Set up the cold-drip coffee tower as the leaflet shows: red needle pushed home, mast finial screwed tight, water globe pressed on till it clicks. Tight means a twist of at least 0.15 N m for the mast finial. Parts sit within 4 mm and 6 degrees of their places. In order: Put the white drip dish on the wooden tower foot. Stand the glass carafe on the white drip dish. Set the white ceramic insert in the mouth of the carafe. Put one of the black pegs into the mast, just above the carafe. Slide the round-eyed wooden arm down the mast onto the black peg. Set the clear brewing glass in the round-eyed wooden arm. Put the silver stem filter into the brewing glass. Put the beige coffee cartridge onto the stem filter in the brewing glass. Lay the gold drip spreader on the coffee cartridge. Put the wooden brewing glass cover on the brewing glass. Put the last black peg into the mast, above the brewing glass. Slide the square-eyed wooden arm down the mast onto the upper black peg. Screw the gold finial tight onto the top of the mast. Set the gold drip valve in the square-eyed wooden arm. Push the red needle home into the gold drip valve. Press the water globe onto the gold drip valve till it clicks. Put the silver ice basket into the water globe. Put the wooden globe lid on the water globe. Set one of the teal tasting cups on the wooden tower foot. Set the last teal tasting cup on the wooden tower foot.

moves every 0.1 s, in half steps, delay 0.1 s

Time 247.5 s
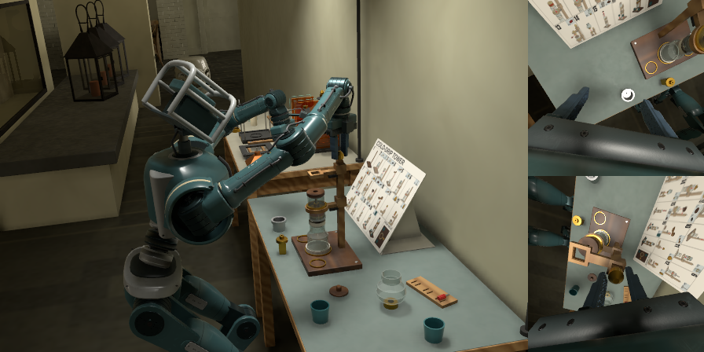C521 R552641656499600499571501571033e515610596 L516659718522597488452500412092e451638768

R500500500500394500500
R500500500501394499500
R500500500500394500500e503506500
R500500500500396500500
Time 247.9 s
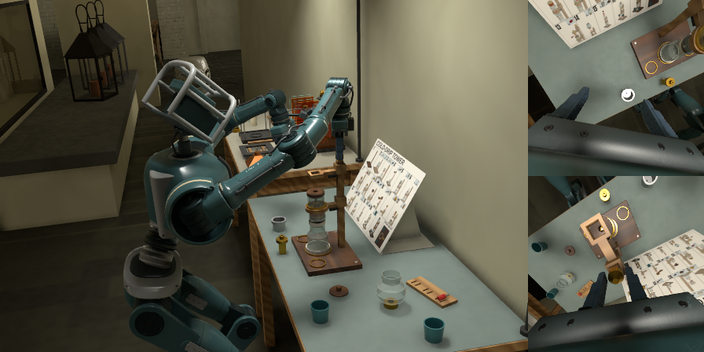C521 R552641656499600499499501600033e516612596 L516659718522597488452500412092e451638768

R499500501501410501500
R500500500501432501467
R501500499500462500500
hold
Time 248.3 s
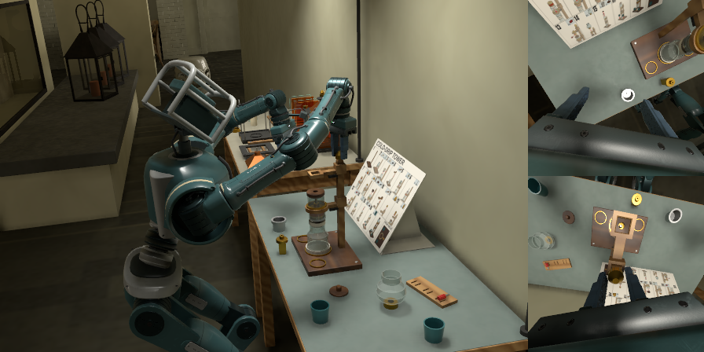C521 R552641656499600499443500582027e517614596 L516659718522597488452500412092e451638768

hold
R500500500500504500500
R500500500500526500500e496492499
R500500500500554500500
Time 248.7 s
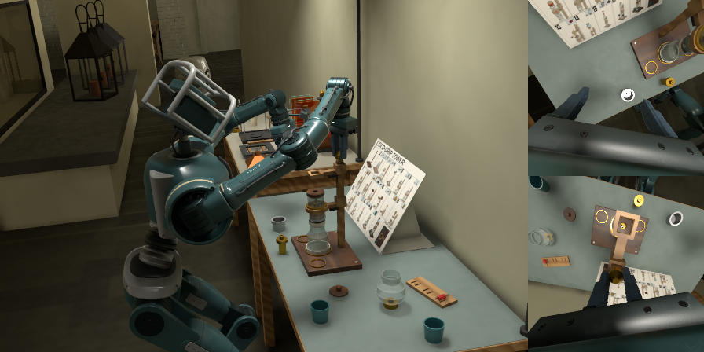C521 R552641656499600499444500583024e517614597 L516659718522597488452500412092e451638768

R500500500499580499500
R500502500499598499500
R500502500500604500500e497490497
R500502500499606501500
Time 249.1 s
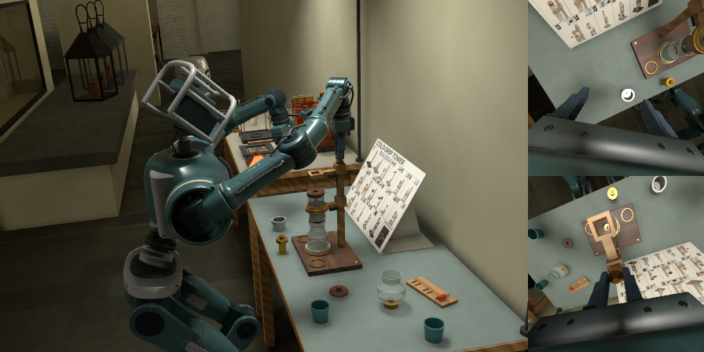C521 R552641656499600499503501600024e516613596 L516659718522597488452500412092e451638768

R500502500497606500500
R500502500497606500500e493490501
R500502500497606500500
R500502500499606501500
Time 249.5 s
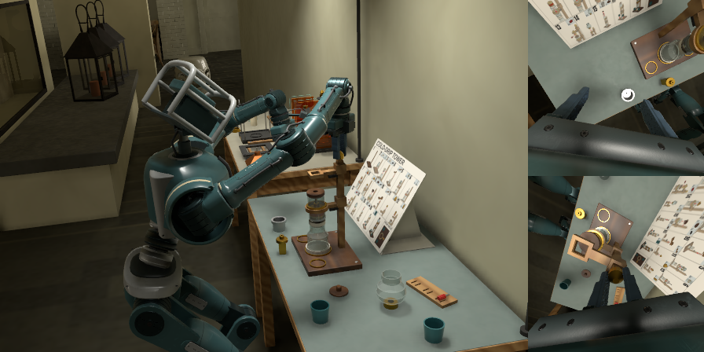C521 R552641656500600499573501568024e515611596 L516659718522597488452500412092e451638768

R500502500499606501500e496492501
R500502500499606501500
R500502500499606501500
R500502500499606501500e491490503
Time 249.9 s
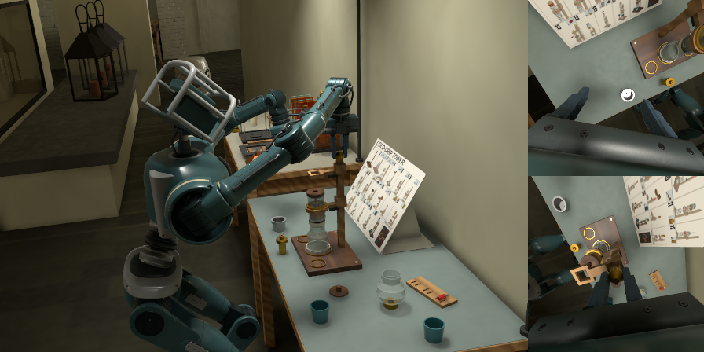C521 R552641656500600499600500496024e514609596 L516659718522597488452500412092e451638768

R500502500500606500500
R500502500500606500500
R500502500500606500500e493490501
R500502500500606500500
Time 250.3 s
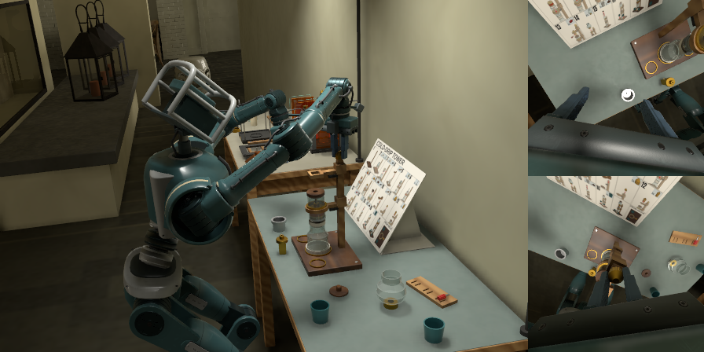C521 R552641656500600499567500426024e513607596 L516659718522597488452500412092e451638768

R500502500499606501500
R500502500499606501500e491488503
R500502500499606499500
R500504500499606499500
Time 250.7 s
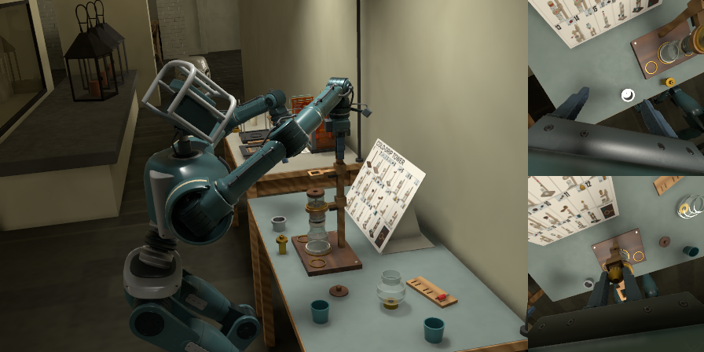C521 R552641656499600499495499400024e511605596 L516659718522597488452500412092e451638768

R500504500499606501500e490488504
R500504500499606501500
R500504500497608500500
R500504500497606500500
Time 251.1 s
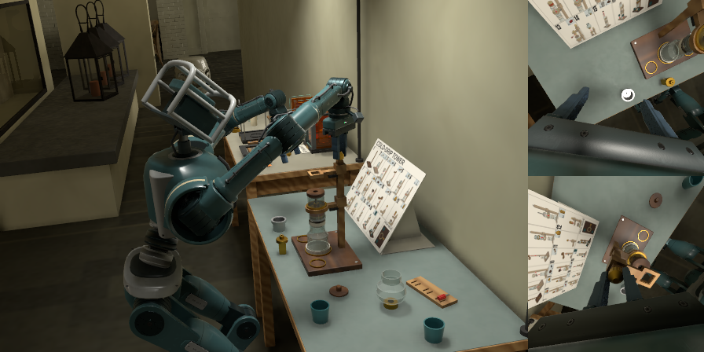C521 R552641656500600500425499433024e509602597 L516659718523597488452500412092e451638768

R500504500497606500500e487488510
R500504500499604501500
R500504500499588501500
R500504500500568500500
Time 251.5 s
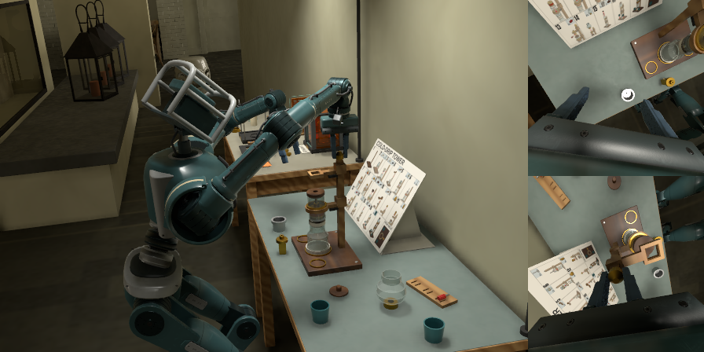C521 R552641656500600499400500504024e507599598 L516659718522597488452500412092e451638768

R500504500500540500500
hold
hold
hold
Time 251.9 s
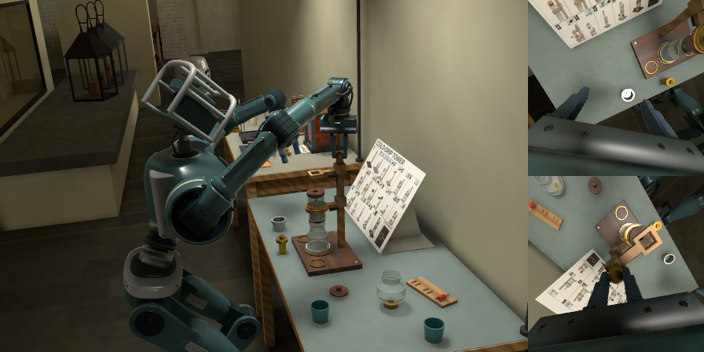C521 R552641656500600499404500529024e507599598 L516659718522597488452500412092e451638768

R500504500499498501510
R500504500499498501509
hold
hold
R500498500501486499500e496496501
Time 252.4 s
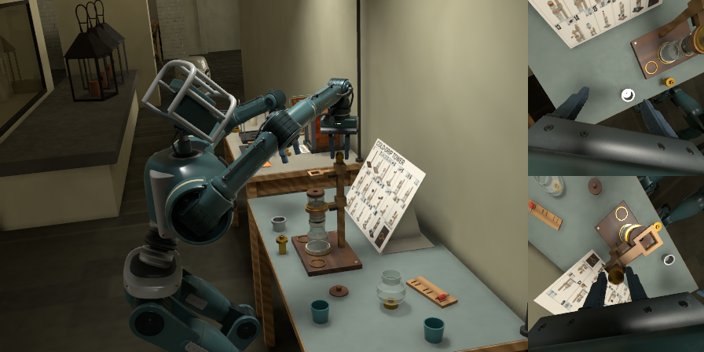C521 R552642656499600498404499528033e507599598 L516659718522597488452500412092e451638768

R500500500501460499500
R499500501500432500500
R500500500500410500500
R500500500501398501500e510508496
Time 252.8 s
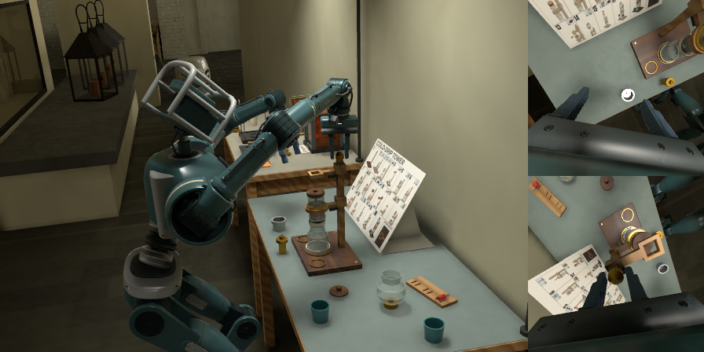C521 R552641656500600499400500500033e507600598 L516659718522597488452500412092e451638768

R500500500501394501500
R500500500500394500500
R500500500500394500500e509510497
R500500500500394500500
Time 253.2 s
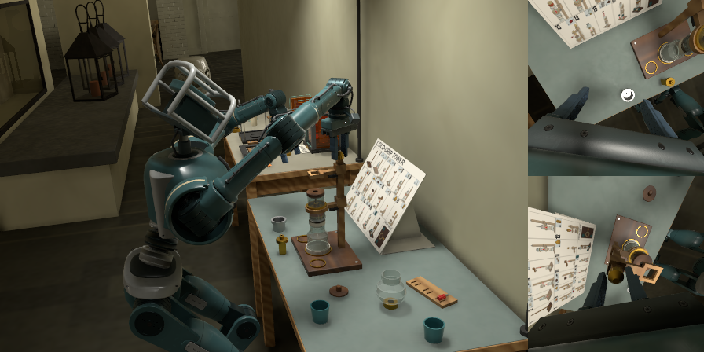C521 R552641656500600499428499430033e510602597 L516659718522597488452500412092e451638768

R500498500500394500500
R500500500501394501500e509510497
R500500500501394501500
R500500500500394500500
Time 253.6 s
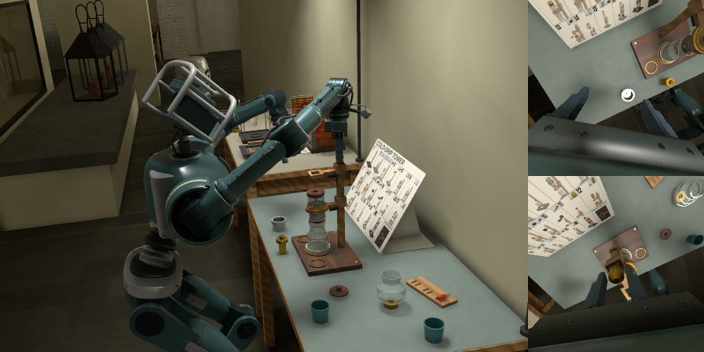C521 R552641656500600499499499400033e511604596 L516659718522597488452500412092e451638768

R500502500500394500500e506510500
R500500500500394500500
R500498500500394500500
R500500500500394500500e507508499
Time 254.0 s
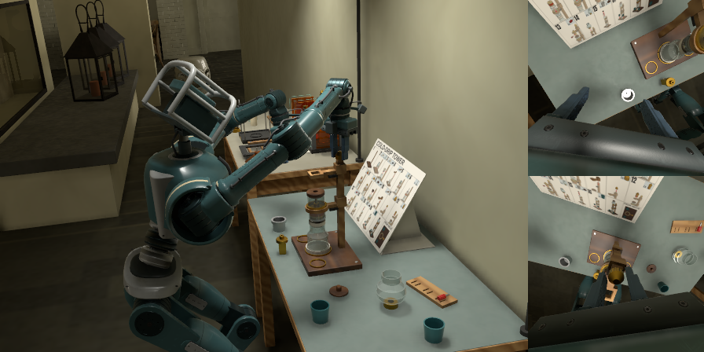C521 R552641656500600499571500429033e513607596 L516659718522597488452500412092e451638768

R500502500500394500500
R500500500501394501500
R500500500500394500500e504508501
R501500501500394500500
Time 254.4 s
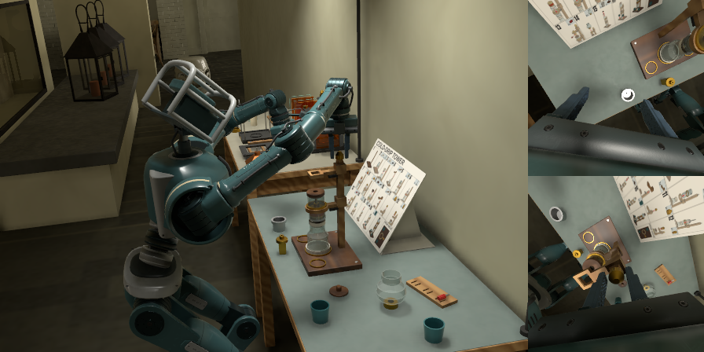C521 R552641656499600499600501500033e515609596 L516659718522597488452500412092e451638768

R500500500500394500500
R500500500500394500500e503506500
R500500500500394500500
R500500500500394500500
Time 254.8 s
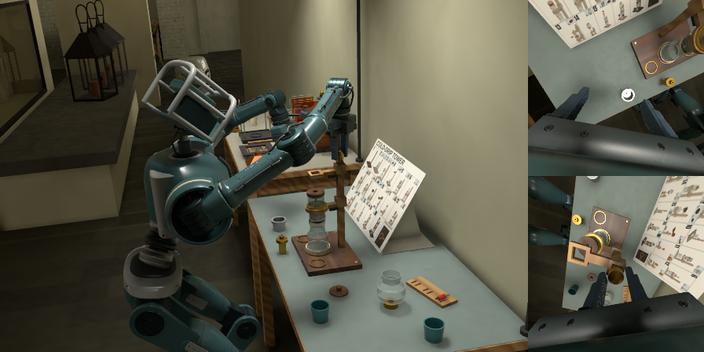C521 R552642656499600499570501572033e515611596 L516659718522597488452500412092e451638768

R500500500501392501500e503506500
R500500500501394501500
R500500500500394500500
R500502500500402500500
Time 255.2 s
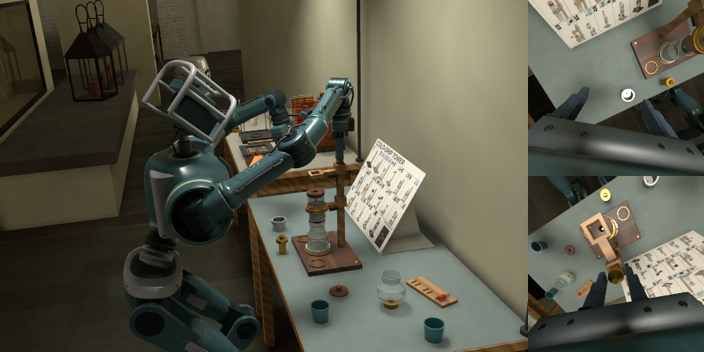C521 R552641656499600499498501600033e516612596 L516659718522597488452500412092e451638768

R500500500500420500500e501502499
R500500500500446500467
R500498500500476500500
hold
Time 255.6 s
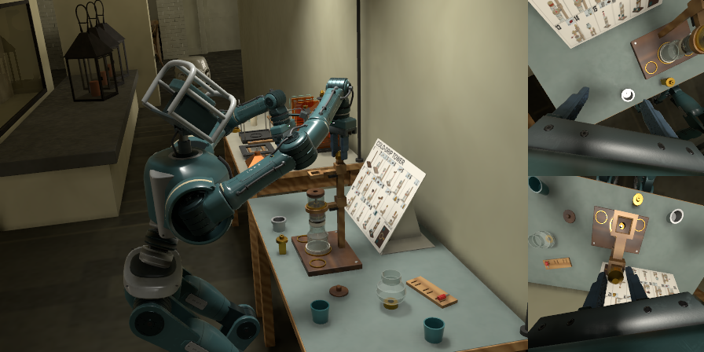C521 R552641656499600498442501582032e517613596 L516659718522597488452500412092e451638768

hold
hold
hold
R500500500500514500500
R500500500500540500500
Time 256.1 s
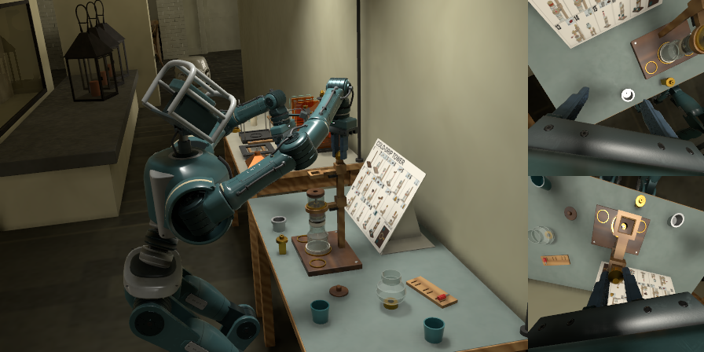C521 R552641656499600498440501580025e517614597 L516659718522597488452500412092e451638768

R500500500500568500500
R500500500500590500500e494492497
R500500500500602500500
R500500500500606500500
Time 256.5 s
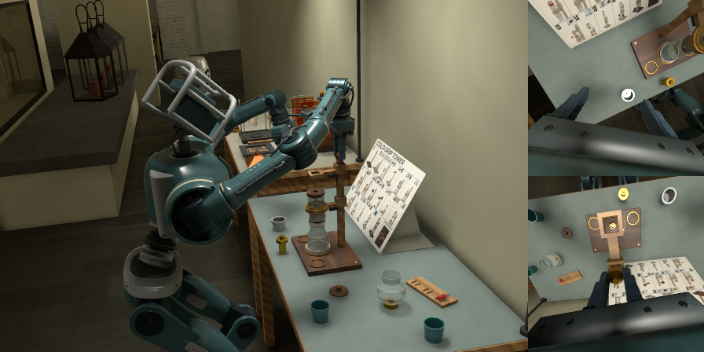C521 R552641656499600499482501598025e516613596 L516659718522597488452500412092e451638768

R500500500500606500500e496490499
R500500500499608499500
R500500500499608499500
R500500500499606499500e496490499
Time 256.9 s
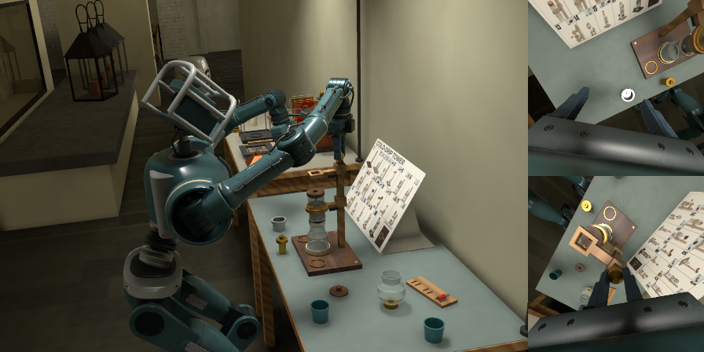C521 R552641656499600499558501581025e516611596 L516659718522597488452500412092e451638768

R500500500500606500500
R500500500500608500500
R500500500497608500500e491488503
R500500500499606501500
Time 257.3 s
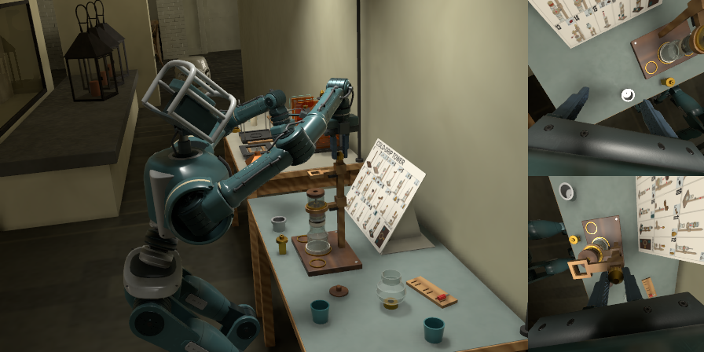C521 R552641656500600500599501515025e515610595 L516659718522597488452500412092e451638768

R500502500500606500500
R500502500500608500500e493488501
R500502500499608501500
R500502500497606500500
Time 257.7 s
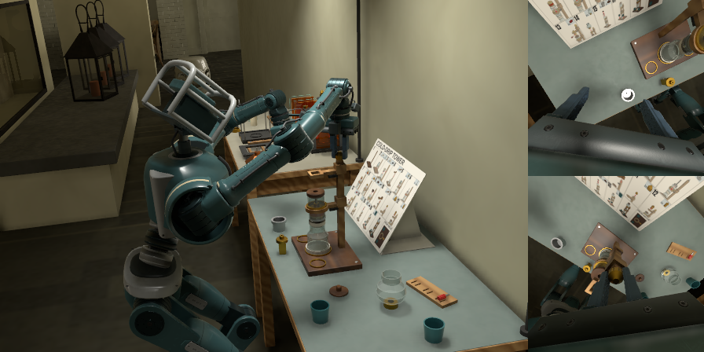C521 R552641656500600499580500440025e513607595 L516659718522597488452500412092e451638768

R500502500499606499500e491488503
R500502500500608500500
R500502500500608500500
R500502500499606499500e490486504
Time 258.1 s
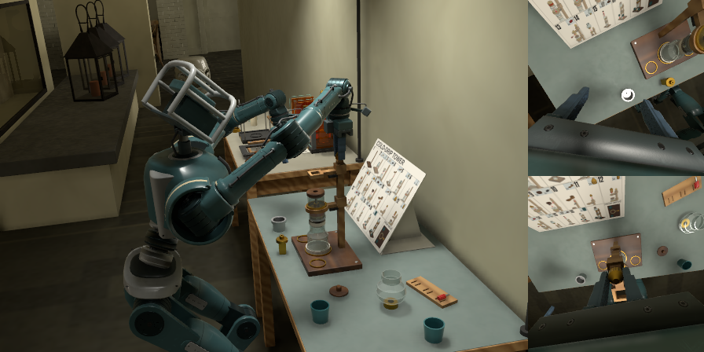C521 R552641656500600499523499403025e512605596 L516659718522597488452500412092e451638768

R500502500497608500500
R500502500499610501500
R500502500500608500500e493488504
R500502500499610499500
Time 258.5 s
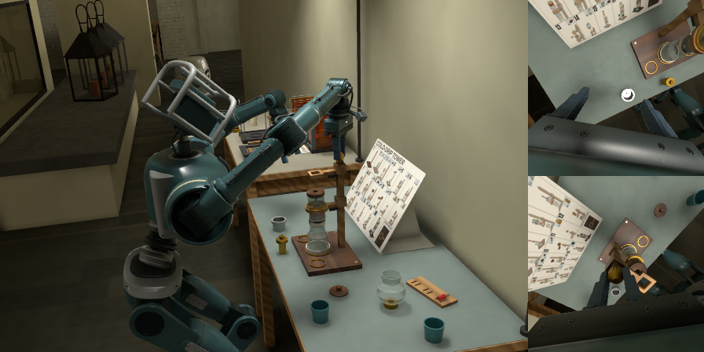C521 R552641656499600499439499421026e510603597 L516659718522597488452500412092e451638768

R500502500497600500500
R500502500499582501500e490490510
R500502500500558500500
R500500500500528500500
